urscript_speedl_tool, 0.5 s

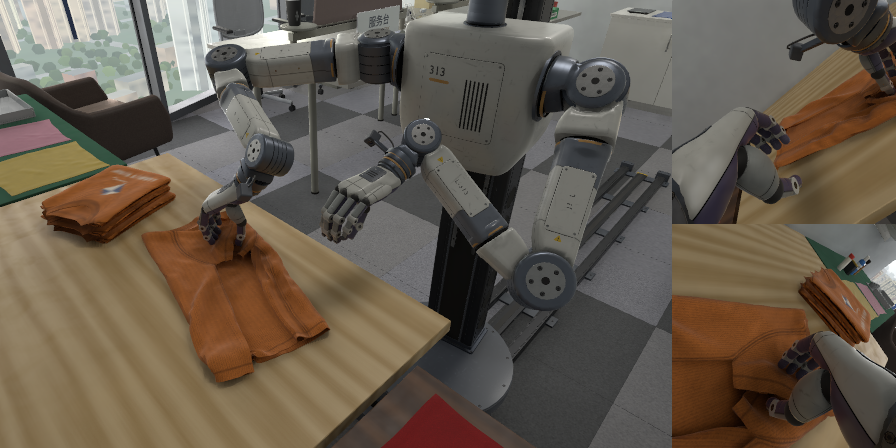R -234 562 799, -2 100 0, -99 -2 16, 41, tips 15 19 125, 21 75 126, 4 75 126, -12 74 122, -28 76 110. L 7 480 706, -33 91 -26, 71 42 56, 44, tips 14 -17 124, 21 -76 125, 4 -76 125, -13 -77 122, -28 -78 109. Base. Camera 1387, 0 55 84, 100 0 0

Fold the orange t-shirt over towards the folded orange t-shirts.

speedl(in_tool([0.000, 0.000, 0.000, 0.00, 0.00, 0.00]), a=5) # right
rq_move(218) # right
set_thumb([0.002, 0.030, -0.007]) # right
set_index([0.000, -0.019, -0.003]) # right
set_middle([0.000, -0.012, -0.003]) # right
set_ring([0.000, -0.007, 0.000]) # right
set_little([0.000, -0.009, 0.000]) # right
speedl(in_tool([0.000, 0.000, 0.000, 0.00, 0.00, 0.00]), a=5) # left
rq_move(138) # left
set_thumb([0.000, 0.000, 0.000]) # left
set_index([0.000, 0.000, 0.000]) # left
set_middle([0.000, 0.000, 0.000]) # left
set_ring([0.000, 0.000, 0.000]) # left
set_little([0.000, 0.000, 0.000]) # left
set_base([0.000, 0.000, 0.000])
